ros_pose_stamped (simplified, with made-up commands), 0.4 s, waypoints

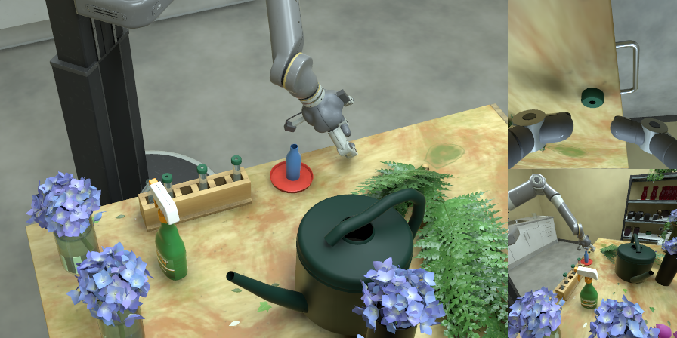R 720 -99 30, 47 28 -84, -51 86 0, 33, tips 0 -29 158, 30 125 157, 0 27 160, -30 122 159. Camera 1114 -1486 1378, -30 64 -71, 91 42 0
pose: {position: {x: 0.7200, y: -0.0992, z: 0.0300}, orientation: {x: -0.255, y: 0.925, z: 0.074, w: 0.273}}
gripper: {position: 0.0330}
thumb: {thumb_x: 0.0000, thumb_y: -0.0294, thumb_z: 0.1581}
index: {index_x: 0.0303, index_y: 0.1245, index_z: 0.1570}
middle: {middle_x: 0.0000, middle_y: 0.0269, middle_z: 0.1602}
ring: {ring_x: -0.0303, ring_y: 0.1224, ring_z: 0.1591}

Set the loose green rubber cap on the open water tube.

pose: {position: {x: 0.7161, y: -0.0992, z: 0.0280}, orientation: {x: -0.387, y: 0.914, z: 0.046, w: 0.112}}
gripper: {position: 0.0337}
thumb: {thumb_x: 0.0000, thumb_y: -0.0291, thumb_z: 0.1582}
index: {index_x: 0.0303, index_y: 0.1245, index_z: 0.1568}
middle: {middle_x: 0.0000, middle_y: 0.0267, middle_z: 0.1601}
ring: {ring_x: -0.0303, ring_y: 0.1250, ring_z: 0.1566}
